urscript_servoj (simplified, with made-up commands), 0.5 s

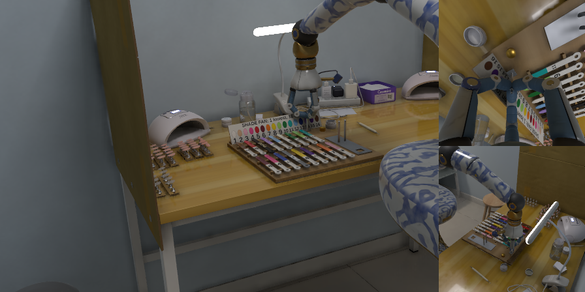R joints -5 57 9 64 -8 60 -111, 650 97 55, -1 0 -100, -58 82 0, 1, tips 0 -9 132, 7 5 132, -7 4 132. Torso joints 474. Base. Camera -647 690 477, 92 -22 -33, -26 -96 -8
servoj([-0.0847, 0.9949, 0.1532, 1.1097, -0.1477, 1.0527, -1.9411])
rq_move(253)
set_thumb([0.000, -0.009, 0.132])
set_index([0.007, 0.005, 0.132])
set_middle([-0.007, 0.004, 0.132])
set_torso([0.474])
set_base([0.000, 0.000, 0.0000])

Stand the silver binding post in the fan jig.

servoj([-0.0717, 0.9326, 0.1645, 1.1659, -0.1424, 1.0501, -1.9517])
rq_move(255)
set_thumb([0.000, -0.005, 0.129])
set_index([0.002, 0.001, 0.128])
set_middle([-0.002, 0.001, 0.128])
set_base([0.000, 0.000, -0.0001])
